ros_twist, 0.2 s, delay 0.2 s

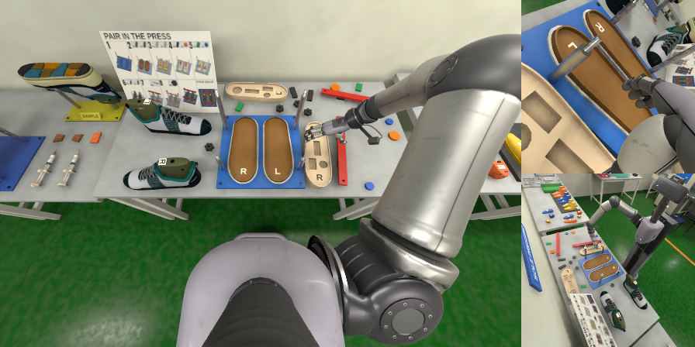R 475 -235 905, 0 1 -100, 7 100 1, 81, tips 13 -31 89, 18 110 90, 3 110 91, -11 108 90. Base. Head 0 66. Camera 111 -2 1443, 41 0 -91, 0 -100 0

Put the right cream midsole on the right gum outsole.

twist: {linear: {x: 0.001, y: 0.002, z: -0.138}, angular: {x: 0.00, y: 0.00, z: 0.00}}
gripper: {position: 0.081}
thumb: {thumb_x: 0.000, thumb_y: 0.005, thumb_z: 0.006}
index: {index_x: 0.000, index_y: -0.011, index_z: 0.009}
middle: {middle_x: 0.000, middle_y: -0.008, middle_z: 0.004}
ring: {ring_x: 0.000, ring_y: 0.000, ring_z: 0.000}
cmd_vel: {linear: {x: 0.000, y: 0.000}, angular: {z: 0.00}}
head: {pan: 0.00, tilt: 0.00}
